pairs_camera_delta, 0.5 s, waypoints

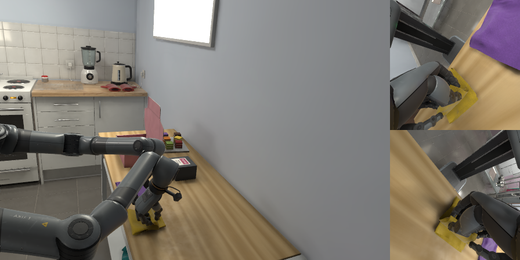R -153 322 1006, 14 74 66, -90 38 -23, 10, tips 17 33 124, 25 60 124, 6 60 125, -14 60 121. L -191 286 1093, 35 93 15, 90 -37 22, 9, tips 17 -34 124, 25 -59 125, 6 -60 124, -14 -60 121. Base. Camera 1478, 9 -94 -32

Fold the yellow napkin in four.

R: position x=+3 y=+0 z=+1 grip=+8 thumb thumb_x=+0 thumb_y=-5 thumb_z=+0 index index_x=+0 index_y=+5 index_z=+0 middle middle_x=+0 middle_y=+5 middle_z=+0 ring ring_x=+0 ring_y=+6 ring_z=+0 | L: position x=+3 y=+0 z=+1 grip=+8 thumb thumb_x=+0 thumb_y=+5 thumb_z=+0 index index_x=+0 index_y=-6 index_z=+0 middle middle_x=+0 middle_y=-5 middle_z=+0 ring ring_x=+0 ring_y=-6 ring_z=+0 | base forward=+0 left=+0 turn_left=+0.0
